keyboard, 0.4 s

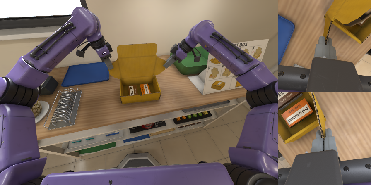R 163 324 484, -49 86 15, 25 -2 97, 6. L -161 304 441, 15 98 12, 53 2 -85, 2. Base. Head -3 50. Camera 497, 0 77 64, 100 0 0

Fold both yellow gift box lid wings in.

R> a8 f2 s20 i2 e16 j1 x6 L> d11 f1 s13 i2 q16 l1 x2
